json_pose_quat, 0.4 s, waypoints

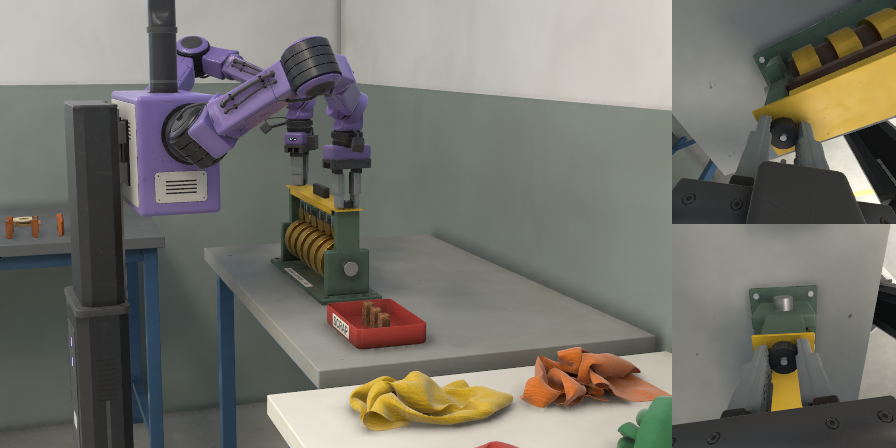R 406 -179 1040, 0 0 -100, -100 -7 0, 27. L 432 200 1040, 0 0 -100, -63 -78 0, 27. Base. Camera -384 -2103 1356, 36 92 -17, 93 -37 0
{"right": {"position": [0.406, -0.179, 1.040], "rotation": [0.001, -0.730, 0.683, 0.001], "gripper": 0.027}, "left": {"position": [0.432, 0.200, 1.040], "rotation": [0.001, -0.943, 0.332, -0.001], "gripper": 0.027}, "base": [0.000, 0.000, 0.000]}

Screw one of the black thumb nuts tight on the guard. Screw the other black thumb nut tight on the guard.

{"right": {"rotation": [0.001, -0.313, 0.950, 0.001], "gripper": 0.017}, "left": {"position": [0.433, 0.201, 1.040], "rotation": [0.000, -0.671, 0.742, -0.001], "gripper": 0.017}}
